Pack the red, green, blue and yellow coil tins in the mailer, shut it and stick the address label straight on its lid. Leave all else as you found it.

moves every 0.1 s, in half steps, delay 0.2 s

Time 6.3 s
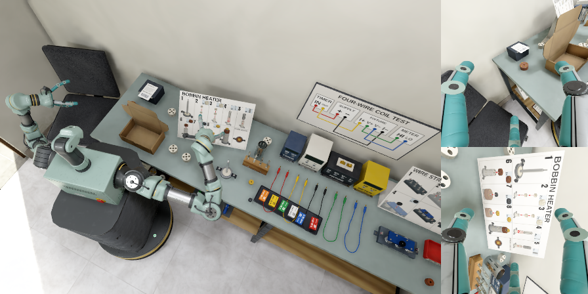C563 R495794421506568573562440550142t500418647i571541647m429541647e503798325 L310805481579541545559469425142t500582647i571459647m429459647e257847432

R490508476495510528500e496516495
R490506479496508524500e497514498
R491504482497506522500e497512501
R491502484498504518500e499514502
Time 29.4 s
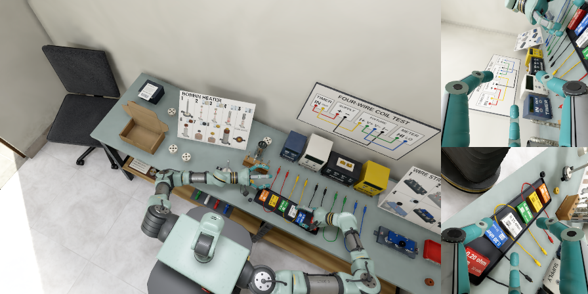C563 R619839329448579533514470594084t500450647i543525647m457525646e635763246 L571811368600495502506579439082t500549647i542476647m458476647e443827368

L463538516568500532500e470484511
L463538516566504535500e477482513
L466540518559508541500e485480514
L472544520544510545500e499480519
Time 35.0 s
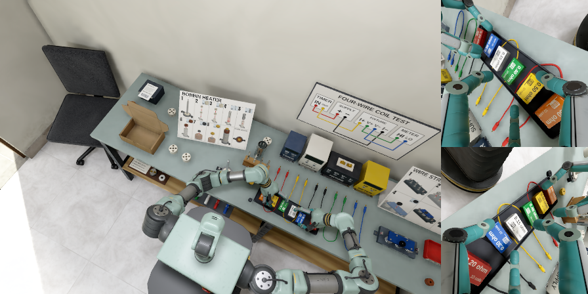C563 R618846329447579532511469595076t500453647i539523647m461523646e635766248 L590845349554579470424530442082t500549647i542476647m458476647e491818363

R498520499 L497522498
R498512499 L497514501
hold
hold
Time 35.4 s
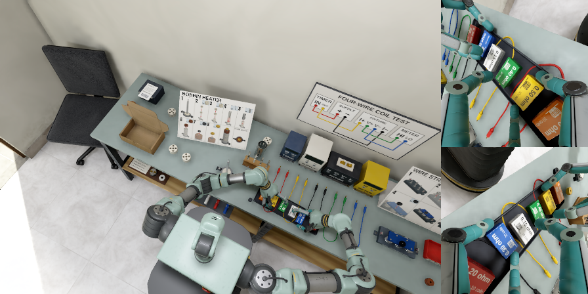C563 R618851328447579531510469595079t500452646i541524646m459524646e635770249 L591851349554579471424530443082t500549647i542476647m458476647e491821361

Rt500504500i496498500m503498500 Lt500496500i496502500m504502500
Rt500505500m504497500 L497496498t500490500
Ri496497500 Lt500495500i496503500m504503500
Rt500505500i496497500m504498500 Lt500495500i496503500m504503500
Rt500501500i499499500m501500500 Lt500499500i496503500m500501500
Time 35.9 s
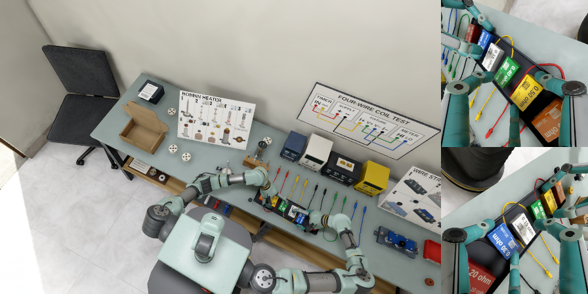C563 R618852328447579531510469595074t500455646i539523646m461523646e635770250 L591852349554579471424530442076t500546647i540477647m460477647e490822360

Rt500510498i487493497m513492497 Li499500500m501500500
Rt500521494i475486491m526484491 Lt500489498i487507497m514508497
Rt500529491i468482485m534479485 Lt500478494i475514491m527516491
R497494501t500526492i480488490m526478488 L498494499t500471490i468518485m534521485
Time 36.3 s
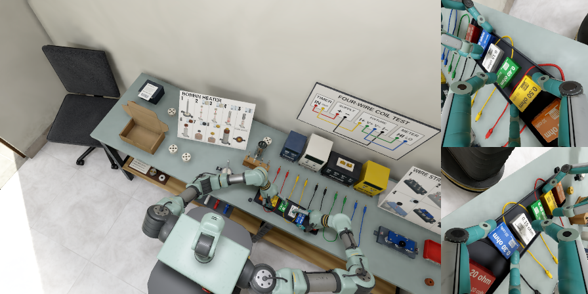C563 R618852328447579531510469595067t500457646i534520646m464522646e635770250 L591852349554579471424530442071t500543647i536479647m461477647e490822360

R497482501t500523494i495497499m516475492 L498482499t500478493i483510493m524521490
R497466501t500516497i510506508m502474498 L498468499t500481495i499501501m513524494
R497450498t500512498i515509509m497477499 L497450498t500486497i511494508m502525498
R497440498t500510499i514508507m497482500 L496440499t500489498i514492507m499521499
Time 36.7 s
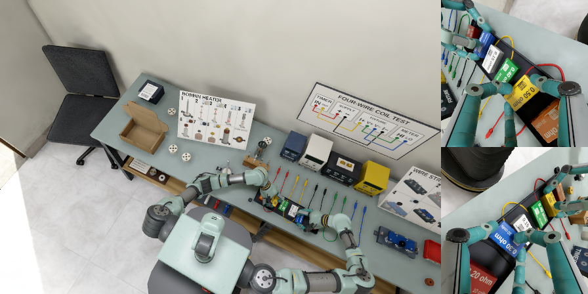C563 R618851329447579531510469595040t500460646i507504635m477528644e635770250 L591851349554579471424530442042t500538646i508495636m475471644e490821361

R497436498t500508499i511506504m501487499 L496436499t500491499i512493505m500517499
R497442501t500507499i508505502m503491499 L497444501t500492499i510494503m503512499
R496460499t500506499i506504501m504493498 L498460499t500493499i507496502m504509499
Rt500505499i505503501m504494498 Lt500494499i506497501m504507499
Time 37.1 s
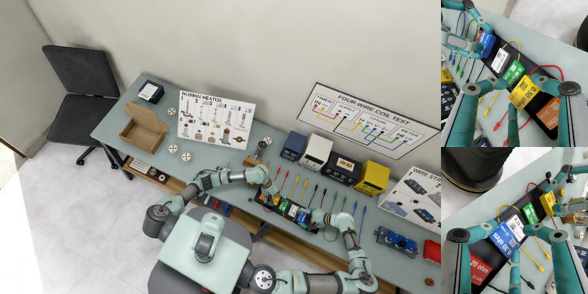C563 R618842329447579531510469595057t500459647i523513644m464522647e635767247 L591842349554579471424531442055t500540647i521488644m465477647e491817364

R498490499i504502501m504494499 Lt500495499i504497501
Rt500507499i500499500m508492498 Li504498501m504506499
Rt500510498i495497498m512489497
Rt500511498i493496498m514488497 Lt500496499i502499500
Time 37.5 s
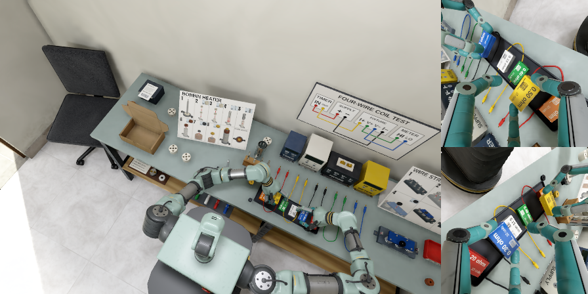C563 R618838329447579531510469595063t500458647i529517646m463522647e635765246 L591838349554579471424530442062t500540647i529484646m463477647e492815366

R494486501500502500500m512488497 L492488502501498498500t500495499m505506499e501500496
R491470506500508500500t500509498i499500500m509489497 L487472505501494498500t500494499i499500500m506507499
R484448520500514500500t500508499i503502501m505490498 L473456515500488500500t500492499i496502499m509509498
R472434537500520500500t500506499i505503501m503491499 L455446527500484500500t500491498i495503498m511510497
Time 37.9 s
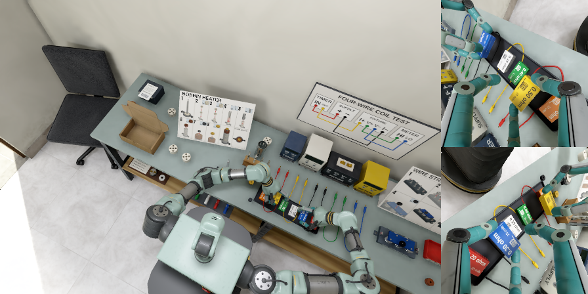C563 R618837329447579531510469595057t500459647i524514644m466523647e635765245 L591838349554579471424531442065t500540647i531482646m463477647e492815365

R462422556501528498500t500505499i505503501m503492499 L433442541500480500500i496502499m509510498
R450416573501534498500i505503501m503494499 L415438553498476499500t500493499i499500500m507509498
R444410583500538500500t500506499i502501501m505493499e499452540 L401432563498472499500t500494499i502499501m505508499e416476556
R442408584500540500500t500509498i497498499m509490497 L391428571498468499500t500495499i503498501e407468558
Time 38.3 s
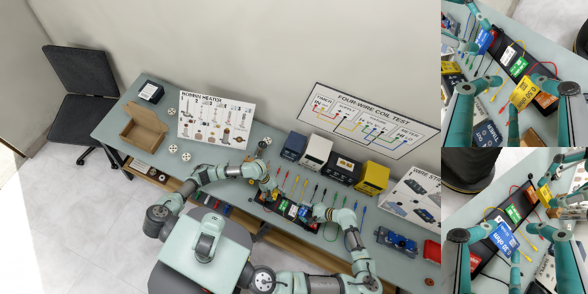C563 R615828334451579537520469593061t500458647i527516645m464522647e635761245 L585830353556579476429531436060t500540647i527484645m464476647e487812370

R445412581500538500500t500512498i492495498m513487496 L388424571500466500500t500495499i504498501m504507499e403458557
R450418573500536500500 L389426570500466500500t500496499m504506499e402450554
R453426565502532501500t500511498i496498499m511488497 L394428566500468500500e408446546
R458434558502528501500t500509499i501501501m508489498 L402434562499470502500t500495499i500500499m505507499e414448538
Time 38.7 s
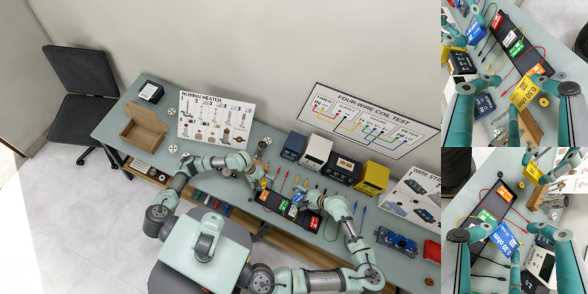C563 R606814349460579547540469586060t500459647i527515645m465522647e635752252 L568819365561578486442531425063t500540647i529483646m463476647e471807380

R464444553503524499500t500507499i504503502m506490499 L410438557499474502500t500493498i497502499m507509498
R468452546501520498500t500506499i506503502m504491499 L416446552499476502500t500492499i496503499m509510498
R473460540500516500500t500505499i505503501m504493499 L424452547502480501500t500491498i495503499m510511497
R476464532500512500500t500504499i505502500m504494499 L432458543502482501500
